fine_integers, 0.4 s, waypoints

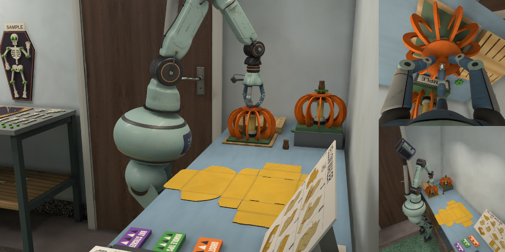R 329 191 947, -1 1 -100, 27 96 0, 29, tips 0 -22 147, 20 11 147, -19 11 146. Base. Camera 368 -1723 1307, -17 96 -24, 99 17 -1
32893,19111,94689,-4329,-30986,-103,2850,0,-2177,14653,2009,1134,14693,-1914,1068,14625,0,0,0

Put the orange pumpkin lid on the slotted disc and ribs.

32893,19111,94889,-4192,-30999,-147,7460,0,-4877,14529,4126,2404,14568,-3790,2191,14607,30,-47,-1
